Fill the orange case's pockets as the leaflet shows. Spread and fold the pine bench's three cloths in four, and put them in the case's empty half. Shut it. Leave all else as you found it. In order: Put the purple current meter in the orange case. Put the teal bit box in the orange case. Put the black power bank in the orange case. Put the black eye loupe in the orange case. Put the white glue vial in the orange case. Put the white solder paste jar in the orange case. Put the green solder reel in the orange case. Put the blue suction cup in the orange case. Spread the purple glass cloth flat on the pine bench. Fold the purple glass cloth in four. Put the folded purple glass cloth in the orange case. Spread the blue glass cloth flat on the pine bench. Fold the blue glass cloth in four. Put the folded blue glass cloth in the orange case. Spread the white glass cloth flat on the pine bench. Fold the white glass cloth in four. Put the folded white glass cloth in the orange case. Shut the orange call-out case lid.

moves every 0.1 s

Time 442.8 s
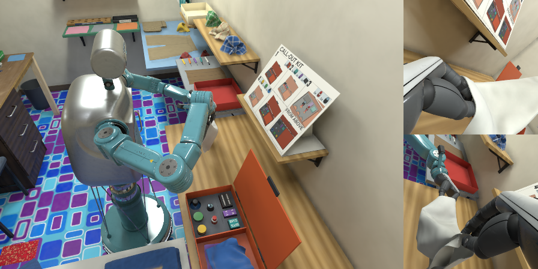C542 R505669463499600506536495593000t513545622i520556625m504556624e479642371 L505700503483510402402494517000t515461626i522450626m505454625e425695587

R498520497495488499500 L497481516516509493500
R497519498496488498500 L497480515517509493500
R496518498497489497500 L498480514517509493500
R496514499499491494500 L498480514516508493500
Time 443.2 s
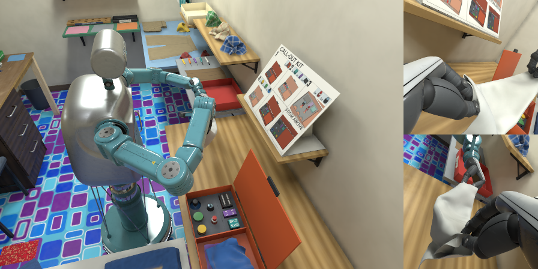C542 R504677462503600501520499598000t513545622i520556625m504556624e480646372 L504693510473535410404498528000t515460626i522450626m505454625e428682592

R496512499501492492500 L497480513516508493500
R495511500502493490500 L497479513517508493500
R495510500502493489500 L498478511517509493500
R495510500502493489500 L499478510516509493500e511472501
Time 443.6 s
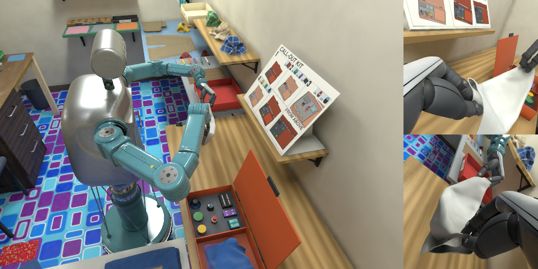C542 R503681462517598504509494599000t513545622i520556625m504556624e478649369 L502685515468558425408500539000t515460626i522450626m505454625e432672594

R495510500502493490500 L499478508516508493500
R495510501502492490500 L499477506517507492500
R495510501502492490500 L500477504517506491500
R494510501503493490500 L500476503516505491500
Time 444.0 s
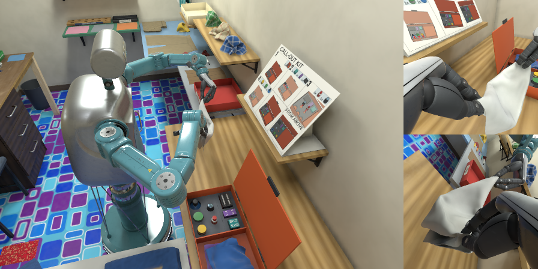C542 R501685463531595510497491600000t513545622i520556625m504556624e475651366 L502677519470578444412501547000t515460626i522450626m505454625e436661594

R494509502503493490500 L500476502516505491500m500508495
R494509502502493489500 L501475500516505490500
R495509502502493489500 L502474498516504490500
R495509502502493489500t504512495i500487495m500495498 L502474498516504490500
